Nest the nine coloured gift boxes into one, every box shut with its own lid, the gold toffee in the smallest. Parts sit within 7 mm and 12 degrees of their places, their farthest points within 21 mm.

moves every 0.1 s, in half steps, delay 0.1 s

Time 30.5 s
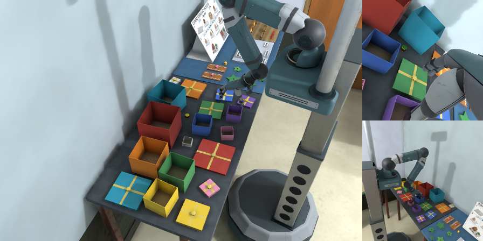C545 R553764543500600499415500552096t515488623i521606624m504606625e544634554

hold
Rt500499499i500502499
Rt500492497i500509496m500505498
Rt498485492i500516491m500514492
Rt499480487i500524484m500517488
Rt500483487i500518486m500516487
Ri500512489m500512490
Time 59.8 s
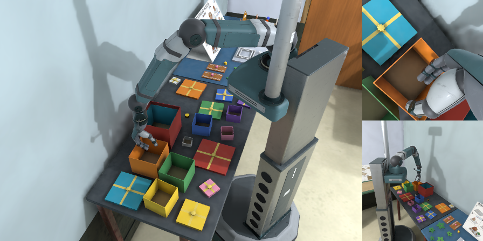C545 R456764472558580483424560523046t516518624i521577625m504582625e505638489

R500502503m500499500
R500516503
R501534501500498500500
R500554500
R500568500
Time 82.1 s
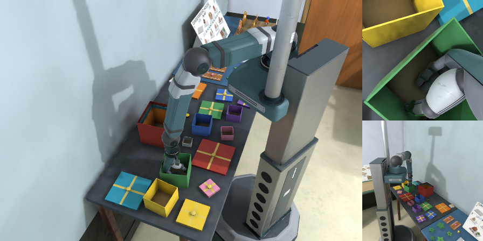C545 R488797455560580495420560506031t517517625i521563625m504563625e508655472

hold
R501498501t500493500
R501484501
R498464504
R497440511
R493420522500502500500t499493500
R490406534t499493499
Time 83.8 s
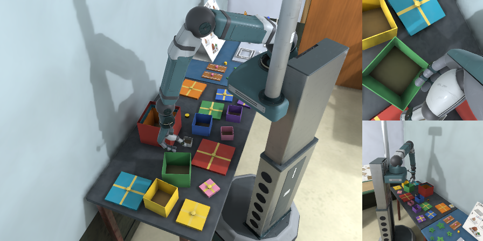C545 R485764467560580493421560509046t515502625i521563625m504563625e511624482

R502498496t500508500
R508492488500496500500t500511500
R514496477500490500500
R520518460500486500500t500512499
R522538453500484500500t500514499
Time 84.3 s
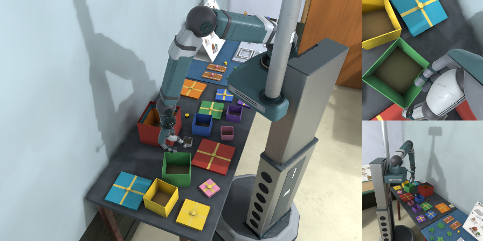C545 R486763465560580495420560506038t516510625i521563625m504563625e512623481

R519540458500486500500t499515500
R514530474500490500500t499513500
R508514488t500502500i500498500m500499500
Rt500499500i500500501m500500501
R500500500t500504499i500498499m500499499
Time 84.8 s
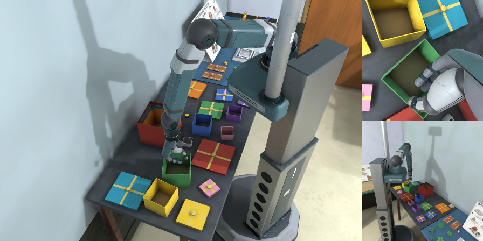C545 R490771457560580502420560498021t515527624i521563625m504563625e512630473

Rt500501500i500501500m500501500
R501506501t500504499i500498499m500499499
R501524501t501507498i500496499m500498499
R500548500t501510498i500493498m500496499
R500568500t501507498i500495498m500497499
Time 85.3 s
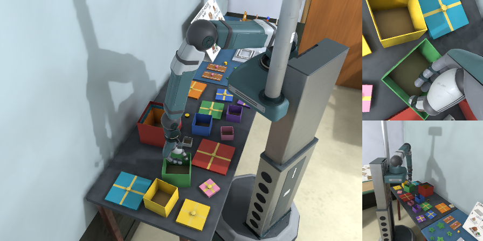C545 R490773457560580501420560498017t515530623i521561625m504562625e512632473

R500578500t499495502i500505501m500502501
R500576500t499494502i500507502
R500568500t499495502
R500554500
R501540501
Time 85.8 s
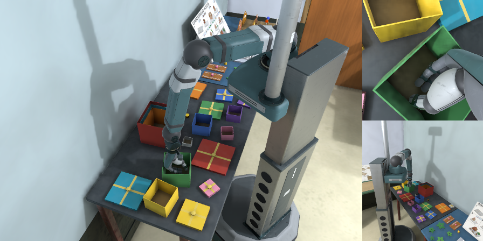C545 R490791457561579502421561498017t515530624i521563625m504563625e508649471

R501520501
R500506500
hold
hold
Rt501493500
Rt503492501
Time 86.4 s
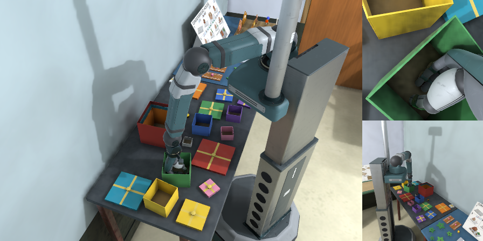C545 R490797457560580501420560498018t515530624i521563625m504563625e508654471

Rt503492501
Rt502492500
Rt500493500
Rt499493500
Rt499493500
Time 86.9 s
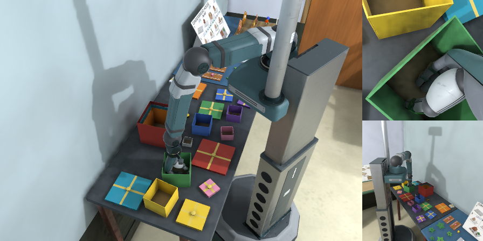C545 R490797457560580501420560498028t518520625i521563625m504563625e508654471

Rt499493500
Rt500493500
Rt500493500
Rt500493500
hold
R500498500t500493500
R499484501
R498464504
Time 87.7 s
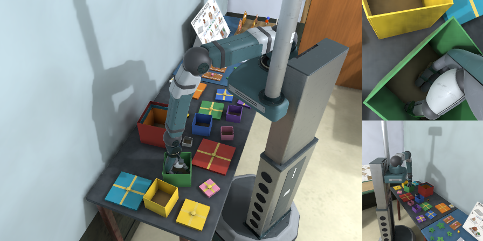C545 R490797457560580501420560498031t517517624i521563625m504562625e508654471

R495440513500502500500
R493420522500504500500
R489406535500506500500t499494500
R484400545500506500500
R484398550501506499500
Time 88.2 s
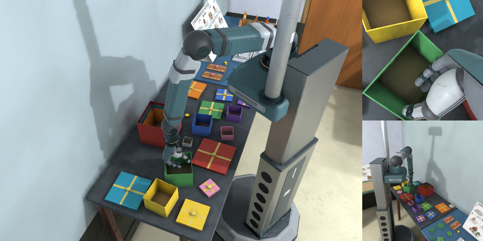C545 R489780461560580500420560500038t517510624i521563625m504563625e509638476

R488416541500504497500t500498500
R495458521t500498500
R498490504
R499500499500500500500
Rt500498500
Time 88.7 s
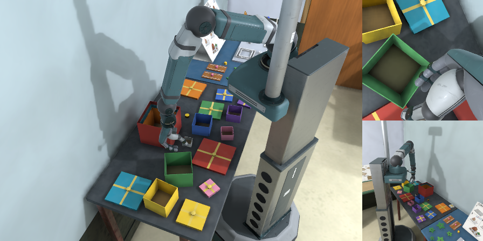C545 R486764469560580498420560503043t516506624i521563625m504563625e511624483

hold
R503498497t499511500
R508492488500494500500t499514500
R514494474500490500500t499514500
R522516458500484500500t500515500
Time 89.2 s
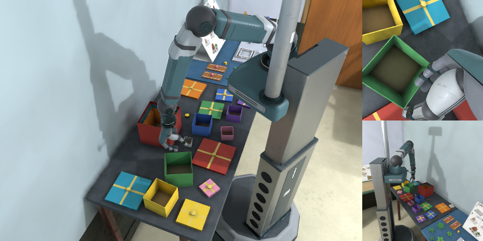C545 R487763468560580499420560502036t515512625i521563625m504563625e512623482

R526538452500482500500t500514500
R523540457500484500500t500504499i500498499m500499499
R516530470500488500500t500501500i500500501m500501500
Rt500504499i500498500m500499500
R503504497t501513497i500494498m500497499
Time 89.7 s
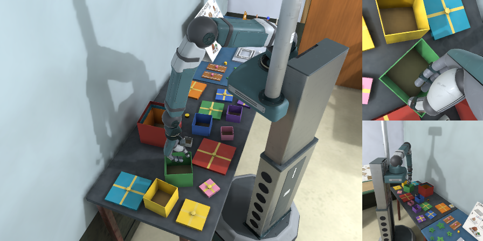C545 R492770458560580507421560491022t515525624i521562625m504562625e513629473

Rt500502500i500501500m500500501
Rt500502500i500500499m500500501
R500506500t499497502i500504501m500502501
R500524500t500499501
R500546500i500502501
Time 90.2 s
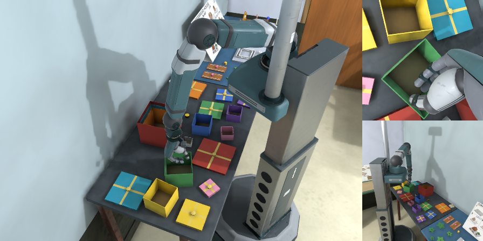C545 R492771457560580507421560490016t515531624i521561625m504562626e512629473

R501568501m500501500
R500578500
R500576500
R500568500
R501556501
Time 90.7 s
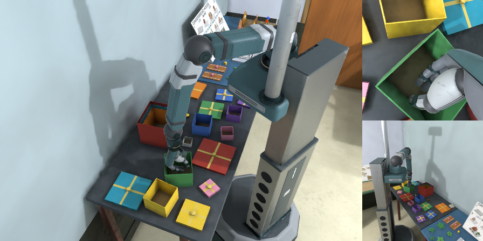C545 R492788457560580507421560490018t515530625i521563626m504563625e509645471

R501540501
R501520501
hold
R500500500
hold
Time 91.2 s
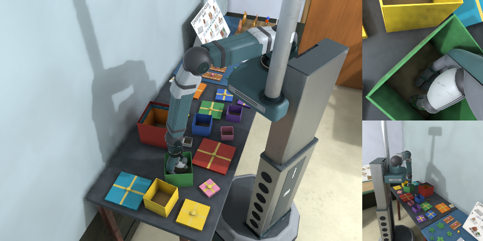C545 R492797457560580507421560490018t515530625i521563626m504563625e508653471

Rt501495500
Rt503492501
Rt503492501
Rt502492501
Rt500493500
Rt499493500
Rt499493500
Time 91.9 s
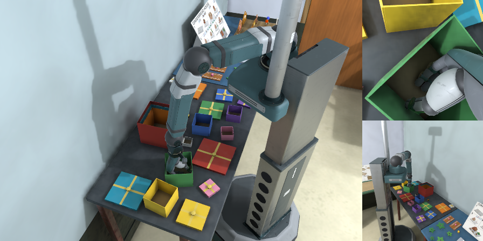C545 R492797457560580507421560490028t518520626i521563626m504563625e508654471

Rt499493500
Rt499493500
Rt500493500
Rt500493500
hold
Rt500493500
R500494500
R500480503
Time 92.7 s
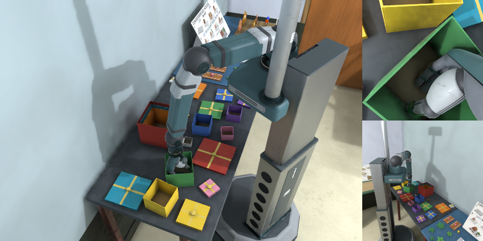C545 R492797457560580507421560490032t517517625i521563626m504563625e508653471

R500460506
R494434514500502500500t500493500
R490416525500504500500t500493499
R486406538500508500500t500493499
R482402546501510499500t499494499
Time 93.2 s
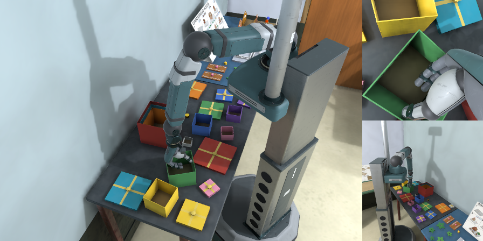C545 R491782461559580506420559492040t516508625i521563626m504563625e509641474

R482398549500510497500t499498500
R488424538
R495464518t500499500
Rt500499500
hold
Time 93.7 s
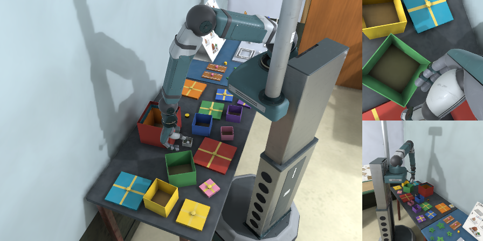C545 R488764470560580503420560496044t516505624i521563626m504563625e512623483

hold
hold
R508492490500494500500t499514500
R514490477500488500500t499515500
R522512461500482500500t500515500
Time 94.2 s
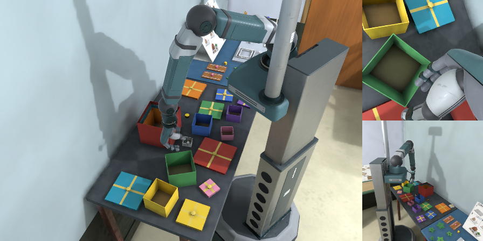C545 R488763468560580504420560494039t515509624i521563626m504563625e512623482

R529536452500476500500t500515500
R527542456500478500500t500513500
R520532468500484500500t500504499i500497499m500498499
R511518485500492500500t500504500i500500499m500500499
Rt500505499i500497499m500498499
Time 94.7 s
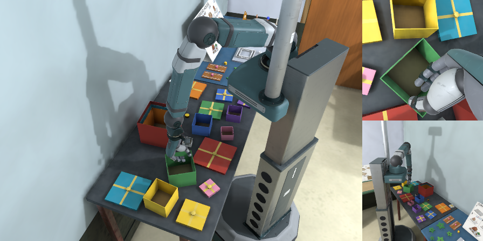C545 R494771459559580515423561481020t515527624i521562625m504563625e513628473

R500500500t501512497i500494498m500497499
Rt500502500i500501501m500501501
R500502500t500503499i500499500m500500501
R500520500t499496502i500505502m500503501
R500542500t500497501
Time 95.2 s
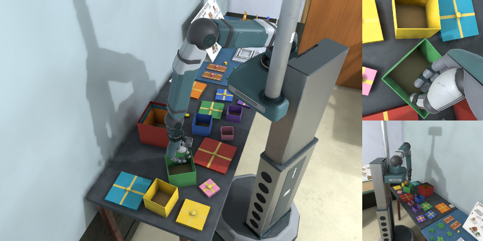C545 R494771459559580515423560481013t515533623i521560625m504562625e513629472

R500564500m500501500
R500576500i500501500
R500578500
R500572500
R500558500
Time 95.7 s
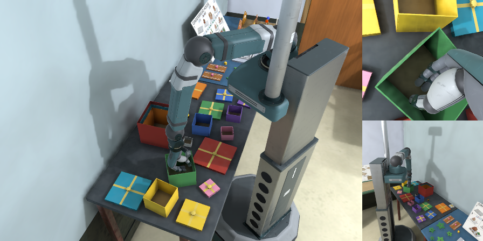C545 R494789458559579515423561481018t515530624i521563626m504563625e509644471

R501544501
R500524500
hold
R500500500
hold
Rt500494500
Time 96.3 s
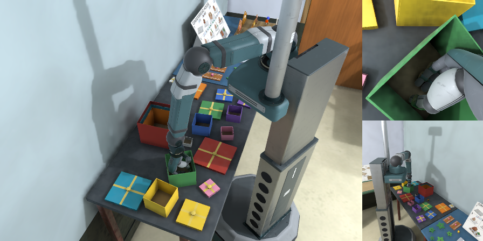C545 R494797458559580515423560481018t515530624i521563625m504563625e509653470

Rt502492501
Rt503492501
Rt502492501
Rt501493500
Rt500493500
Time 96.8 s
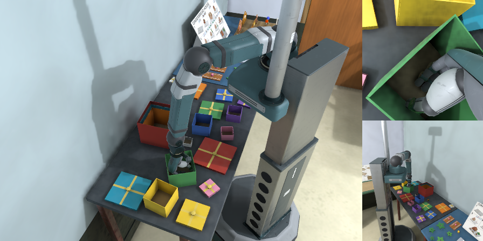C545 R494797458559580515423560481027t518521625i521563625m504563625e509653470

Rt500493500
Rt500493500
Rt500493500
Rt500493500
Rt500493500
hold
Rt500493500
R500496500
R499482501
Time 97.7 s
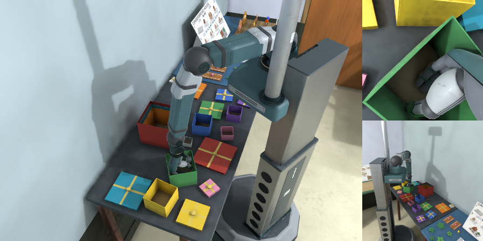C545 R494797458559580515423560481031t517517624i521563625m504562625e509653470

R498464504
R495440513500502500500
R492420524500506500500t499493499
R486406535500510500500t498493499
R483402543500510500500
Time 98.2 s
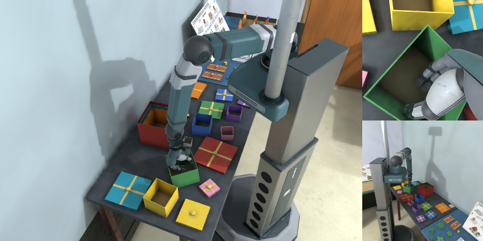C545 R493785461559580513422560482037t517511624i521563625m504563625e509642473

R481400550500512500500t499496500
R484418542501510499500
R492456521t500498501
hold
hold
